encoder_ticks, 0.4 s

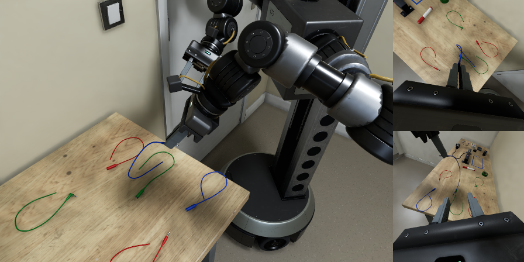R joints 126 -12 -106 110 -36 -36 -47, 459 238 239, 56 70 -45, 82 -38 43, 41. L joints 138 71 -112 119 -76 1 -57, 517 445 239, 58 -7 -81, -24 -97 -9, 6. Torso joints 663. Camera 531 904 698, -11 -72 -68, -99 13 2
3485,1908,837,3295,1635,1640,1510,41,3622,2857,770,3399,1184,2062,1395,6,663

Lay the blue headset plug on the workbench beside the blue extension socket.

3483,1907,836,3295,1636,1639,1509,41,3668,2807,684,3365,1153,2041,1581,0,664
